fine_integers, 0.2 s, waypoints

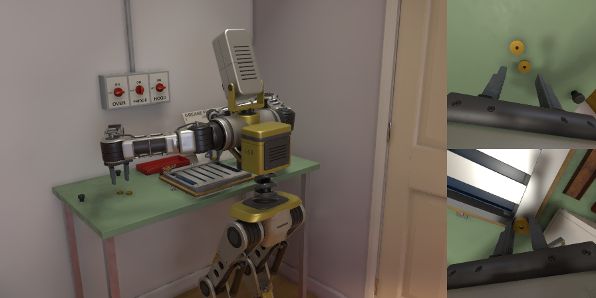R 439 -147 59, 0 0 -100, 83 55 0, 26. L 445 359 64, 0 0 -100, -7 100 0, 51. Base. Camera -1125 1067 652, 75 -61 -27, -64 -77 -3
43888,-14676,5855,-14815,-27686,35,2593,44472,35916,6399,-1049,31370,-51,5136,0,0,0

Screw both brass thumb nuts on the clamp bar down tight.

43880,-14641,5791,-14772,-27722,0,1940,44496,36484,5999,-1000,31361,1,5135,-19,-1,-1
